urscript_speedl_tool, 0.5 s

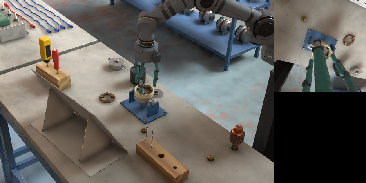R 53 1005 1493, -1 100 1, -98 -1 -21, 78. Base. Camera 1953, 1 57 82, 100 -2 0

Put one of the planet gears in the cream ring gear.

speedl(in_tool([0.198, 0.059, 0.078, -0.06, -0.03, -0.46]), a=5)
rq_move(163)
set_base([0.000, 0.000, 0.000])
